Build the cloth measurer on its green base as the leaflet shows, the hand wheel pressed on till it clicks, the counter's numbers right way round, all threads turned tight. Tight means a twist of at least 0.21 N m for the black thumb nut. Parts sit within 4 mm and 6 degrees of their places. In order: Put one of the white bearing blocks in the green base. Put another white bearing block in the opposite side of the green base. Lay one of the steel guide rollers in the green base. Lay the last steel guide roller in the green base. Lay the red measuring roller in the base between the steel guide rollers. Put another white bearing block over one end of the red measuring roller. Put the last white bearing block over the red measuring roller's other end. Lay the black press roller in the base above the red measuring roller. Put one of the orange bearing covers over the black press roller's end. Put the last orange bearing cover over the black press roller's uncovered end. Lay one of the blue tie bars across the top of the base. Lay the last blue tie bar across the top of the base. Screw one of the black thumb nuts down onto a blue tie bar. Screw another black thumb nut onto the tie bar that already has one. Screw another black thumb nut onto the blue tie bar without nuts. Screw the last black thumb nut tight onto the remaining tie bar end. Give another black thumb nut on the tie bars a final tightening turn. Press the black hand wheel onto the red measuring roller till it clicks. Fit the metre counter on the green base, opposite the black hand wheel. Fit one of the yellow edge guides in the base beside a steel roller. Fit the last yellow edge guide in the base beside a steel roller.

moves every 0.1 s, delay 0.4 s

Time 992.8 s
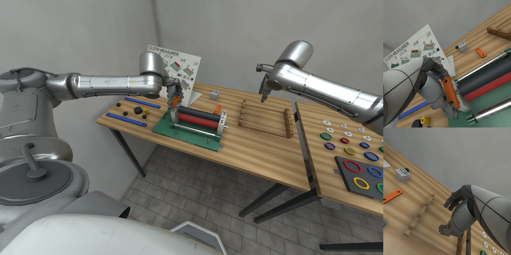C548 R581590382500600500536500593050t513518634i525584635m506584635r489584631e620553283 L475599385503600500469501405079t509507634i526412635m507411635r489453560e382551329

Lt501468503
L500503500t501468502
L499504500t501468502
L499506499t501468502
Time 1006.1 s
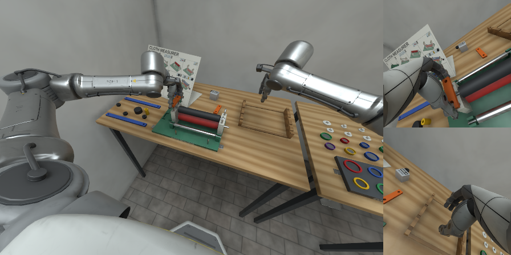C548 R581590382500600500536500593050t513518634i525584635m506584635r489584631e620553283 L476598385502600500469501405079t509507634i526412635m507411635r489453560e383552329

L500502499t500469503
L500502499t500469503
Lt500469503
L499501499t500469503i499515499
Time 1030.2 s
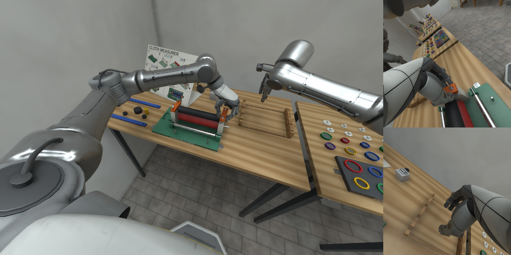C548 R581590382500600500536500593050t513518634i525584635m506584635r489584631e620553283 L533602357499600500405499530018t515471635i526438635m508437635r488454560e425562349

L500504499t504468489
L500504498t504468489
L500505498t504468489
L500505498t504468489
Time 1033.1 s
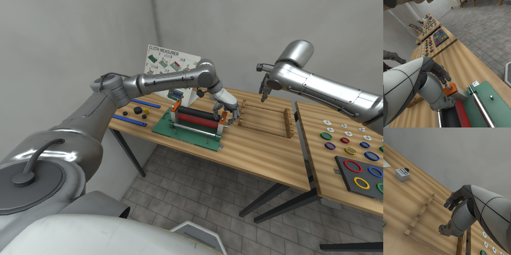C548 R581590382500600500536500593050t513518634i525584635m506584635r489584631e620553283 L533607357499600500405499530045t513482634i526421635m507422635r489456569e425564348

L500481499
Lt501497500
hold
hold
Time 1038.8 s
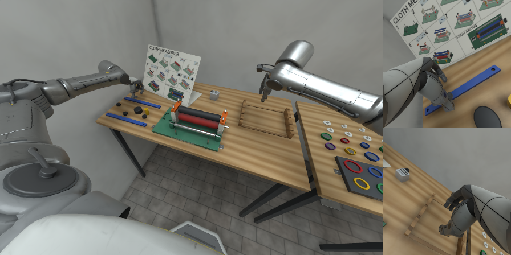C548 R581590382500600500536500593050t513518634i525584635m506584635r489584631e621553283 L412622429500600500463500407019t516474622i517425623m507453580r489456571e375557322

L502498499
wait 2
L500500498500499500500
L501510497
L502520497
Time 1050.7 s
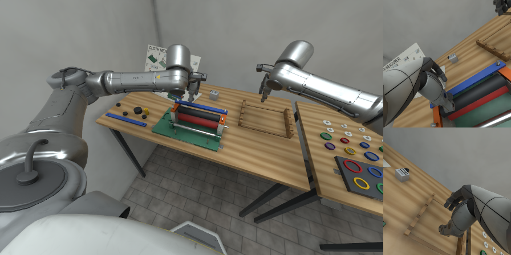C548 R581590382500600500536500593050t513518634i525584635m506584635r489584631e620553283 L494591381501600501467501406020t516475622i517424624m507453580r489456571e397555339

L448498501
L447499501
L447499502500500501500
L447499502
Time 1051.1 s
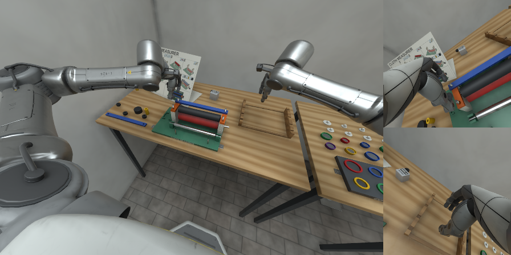C548 R581590382500600500536500593050t513518634i525584635m506584635r489584631e620553283 L471590383502600500467501406020t516475622i517424624m507453580r489456571e378547325

L448499502
L448499502
L448499502
L448500502
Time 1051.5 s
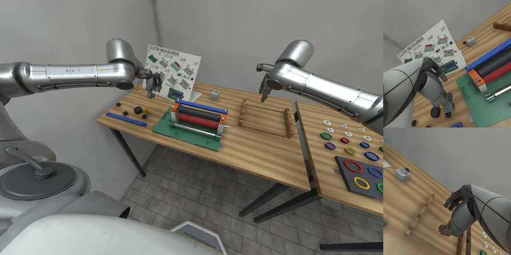C548 R581590382500600500536500593050t513518634i525584635m506584635r489584631e621553283 L448590384501600500466501406020t516475622i517424624m507453580r489456571e365536308

L449505502
L451514502500500501500
L456524502
L466535501
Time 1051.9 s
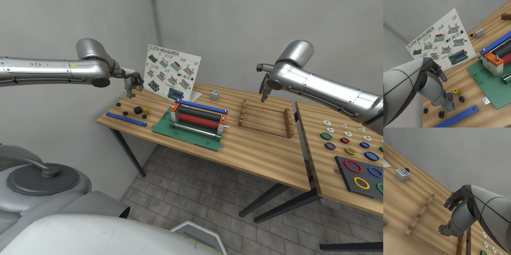C548 R581590382500600500536500593050t513518634i525584635m506584635r489584631e621553283 L424590386501600500466501406020t516475622i517424624m507453580r489456571e360523293

L474542500
L480545500
L486543499
L492534499
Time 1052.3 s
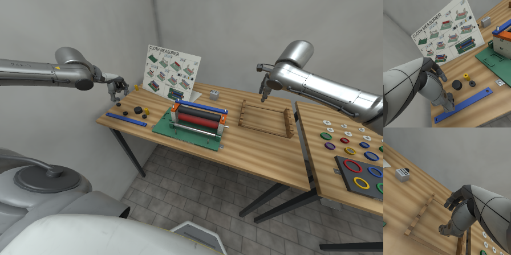C548 R581590382500600500536500593050t513518634i525584635m506584635r489584631e621553283 L405601387501600500466500406020t516475622i517424624m507453580r489456571e359519289

L497522498500500501500
L500510498
hold
hold
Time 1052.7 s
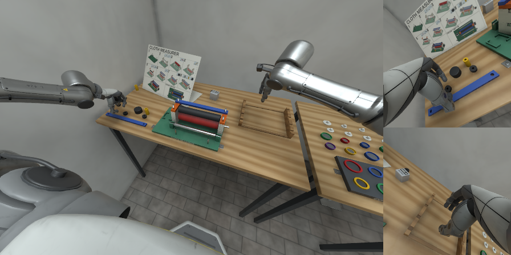C548 R581590382500600500536500593050t513518634i525584635m506584635r489584631e621553283 L398619387501600500466500406020t516475622i517424624m507453580r489456571e358527292

hold
hold
hold
hold
hold
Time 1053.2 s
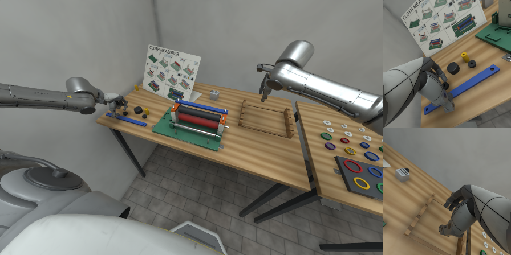C548 R581590382500600500536500593050t513518634i525584635m506584635r489584631e621553283 L398622387500600500466500406020t516475622i517424624m507453580r489456571e358528293

L503509498
L504520498
L503524499
L501522499
L501518498
L501514498
L501507498
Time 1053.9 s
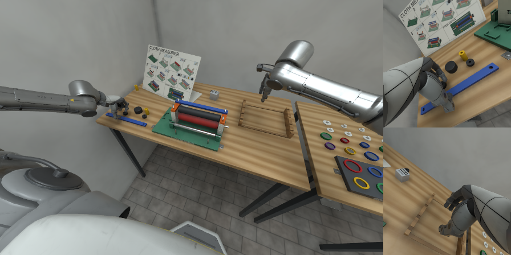C548 R581590382500600500536500593050t513518634i525584635m506584635r489584631e621553283 L399628387500600499466499406020t516475622i517424624m507453580r489456571e358534295

hold
Lt500497501i500503501
Lt501496501i500504501
Lt501495500
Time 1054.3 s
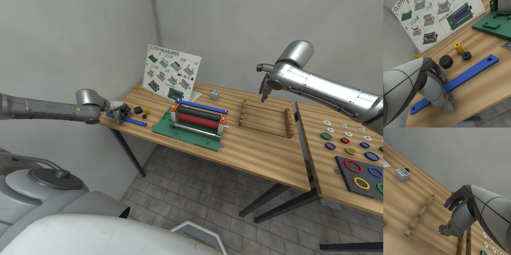C548 R581590382500600500536500593050t513518634i525584635m506584635r489584631e621553283 L399635388500600500466500406020t516475622i518425623m507453580r489456571e358538296

L500503497t501495500i501505500
Lt501495500
Lt500501500i501504500
Lt500501500i500504501
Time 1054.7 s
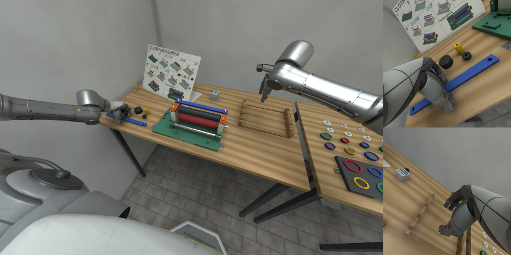C548 R581590382500600500536500593050t513518634i525584635m506584635r489584631e620553283 L399635388500600500466500406016t516472622i517426623m507453580r489456571e357538296

Li500504501
Li500504501
Li500504500
Li500504500
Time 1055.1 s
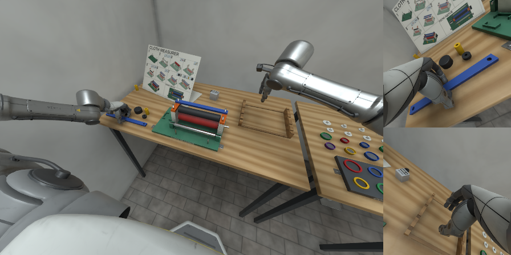C548 R581590382500600500536500593050t513518634i525584635m506584635r489584631e620553283 L399635388500600500466500406011t517469622i518430623m507453580r489456571e357538296

Lt500498500i500501500
Lt501493498i501506498m500500498r500500498
Lt501488497i502510496m500500496r500500497
Lt501487496i502512495r500500497
Lt501488497m500500497r500500497
Lt501488497m500500497r500500497
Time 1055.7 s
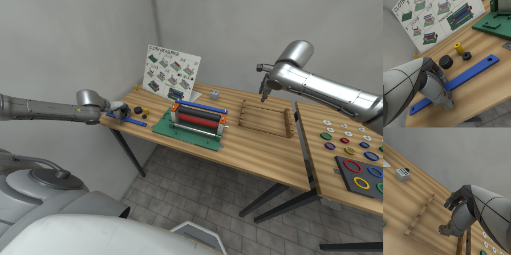C548 R581590382500600500536500593050t513518634i525584635m506584635r489584631e620553283 L399635388500600500466500406010t516469622i518433623m507453580r489456571e357538296

Lt501488497m500500497r500500497
Lt501488497m500500497r500499497
L501492498t501488497m500500497r500499497
L504475498t501488497m500500497r500499497
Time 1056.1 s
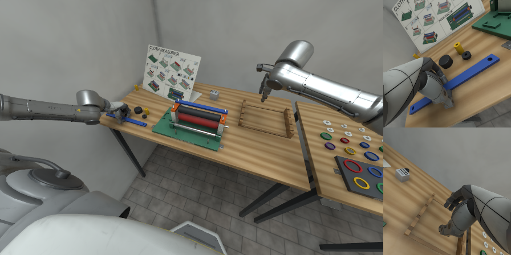C548 R581590382500600500536500593050t513518634i525584635m506584635r489584631e620553283 L399635388500600500466500406007t517467621i519434622m507453576r489456567e357538296

L509457498t500488496i502512495m500500497r500499497
L514447496t500489496m500499497
L517446494t500488496r500499499
L518447494t500488496m500499499r500499499
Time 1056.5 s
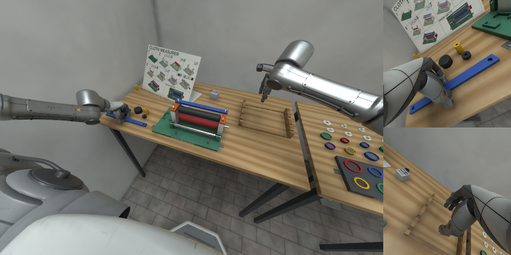C548 R581590382500600500536500593050t513518634i525584635m506584635r489584631e621553283 L399633387500600499466499406007t517467622i519434623m507453572r489455563e358535295

L520448495t500488496
L522449495500500499500t500488496
L528453493t500488496
L537461491t500488496
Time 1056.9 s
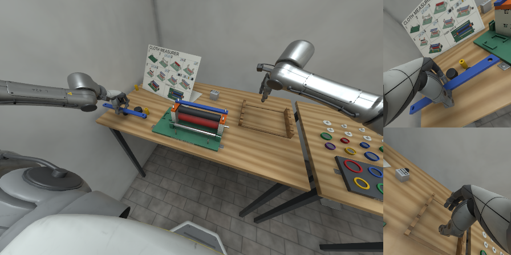C548 R581590382500600500536500593050t513518634i525584635m506584635r489584631e621553283 L405612386500600500466500406008t517467622i519434623m507452568r489454561e359523290

L545472490t500488496
L550484490t500488496
L553492489t500488496e505524530
L554497489t500488496
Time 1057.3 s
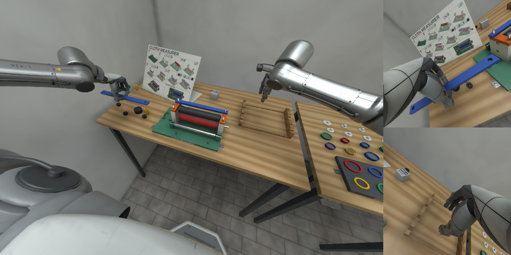C548 R581590382500600500536500593050t513518634i525584635m506584635r489584631e621553283 L416591384500600500466500406008t517467622i519434623m507452568r489454560e360518288

L555498488t500488496
L554499488t500488496
L554498488t500488496
L554498488t500488496
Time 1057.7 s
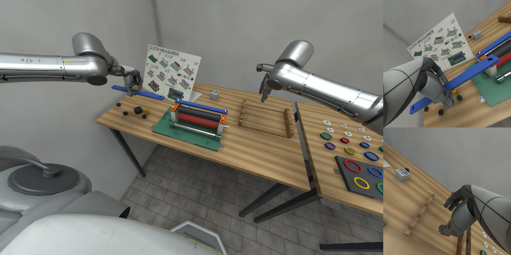C548 R581590382500600500536500593050t513518634i525584635m506584635r489584631e621553283 L438585380500600500466500406008t517467622i519434623m507452568r489454560e362527300

L554499488t500488496
L554499488t500488496
L554500488t500488496e545518540
L554500488t500488496
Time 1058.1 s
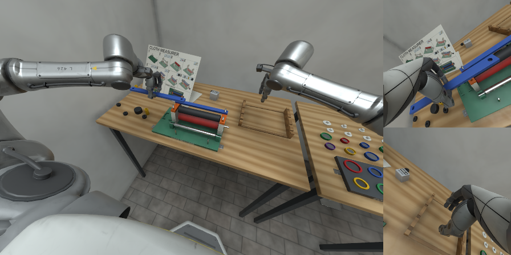C548 R581590382500600500536500593050t513518634i525584635m506584635r489584631e620553283 L461586375500600500466500406008t517467622i519434623m507452568r489454560e372541318

L550506489t500488496
L544516490t500488496
L532523492t500488496
L516524495t500488496
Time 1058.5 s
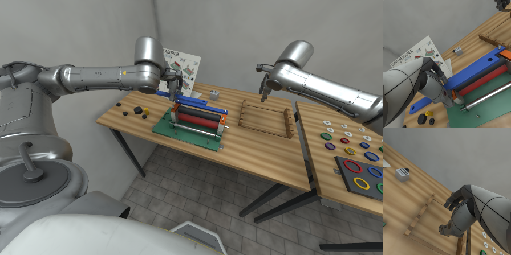C548 R581590382500600500536500593050t513518634i525584635m506584635r489584631e620553283 L485586371500600500466500406008t517467622i519434623m507452568r489454560e391549335

L505518497t500488496
L500507498t500488496
Lt500488496
Lt500488496
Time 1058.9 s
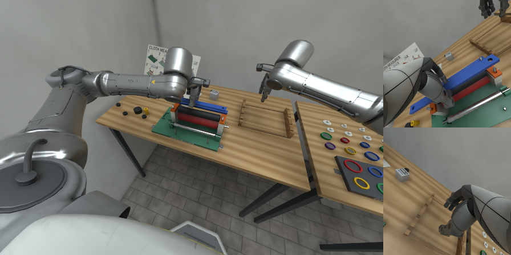C548 R581590382500600500536500593050t513518634i525584635m506584635r489584631e620553283 L501593367500600500466500406008t517467622i519434623m507452568r489454560e404558342

Lt500488496
L500500499t500488496
L499502499t500488496
L499504498t500488496
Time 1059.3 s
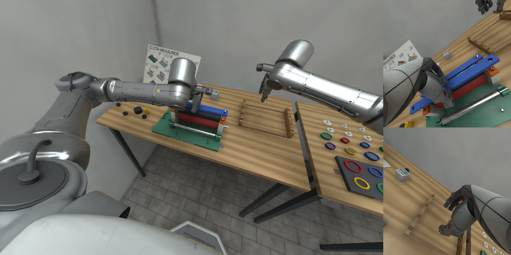C548 R581590382500600500536500593050t513518634i525584635m506584635r489584631e620553283 L502597367500600500466500406008t517467622i519434623m507452568r489454560e404560342

L499504498t500488496
L500504499t500488496
L500504499t500488496
L500504499t500488496
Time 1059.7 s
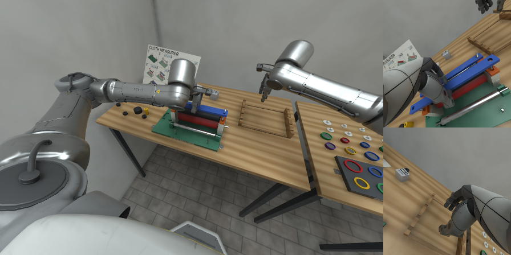C548 R581590382500600500536500593050t513518634i525584635m506584635r489584631e620553283 L502598367500600500466500406008t517467622i519434623m507452568r489454560e404561342

L500504499t500488496
L500504498t500488496
L501504498t500488496
L501504499t500488496
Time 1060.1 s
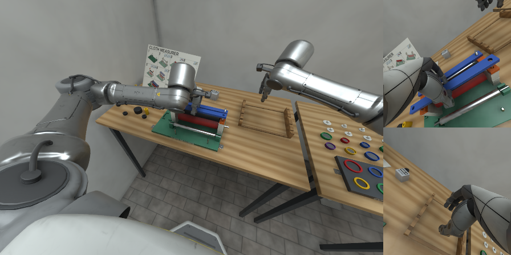C548 R581590382500600500536500593050t513518634i525584635m506584635r489584631e620553283 L501601367500600500466500406008t517467622i519434623m507452568r489454560e403562341

L500504499t500488496
L500505499t500488496
L500505499t500488496
L500504498t500488496
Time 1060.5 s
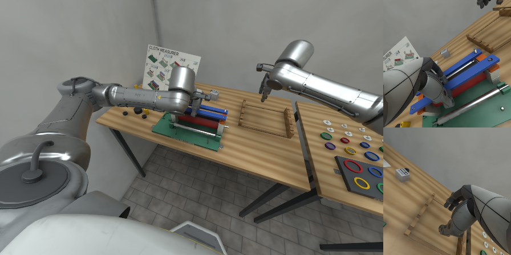C548 R581590382500600500536500593050t513518634i525584635m506584635r489584631e620553283 L502603367500600500466500406008t517467622i519434623m507452568r489454560e404564341

L500504498t500488496
L500504499t500488496
Lt500488496
Lt500488496
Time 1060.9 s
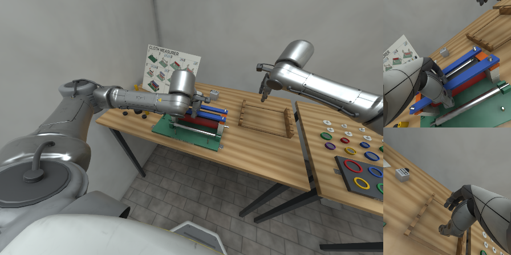C548 R581590382500600500536500593050t513518634i525584635m506584635r489584631e620553283 L502606367500600500466500406008t517467622i519434623m507452568r489454560e403566341

Lt500488496
Lt500488496
L500499499t500488497
Lt500488497
L500499499t500488496
Lt500488496
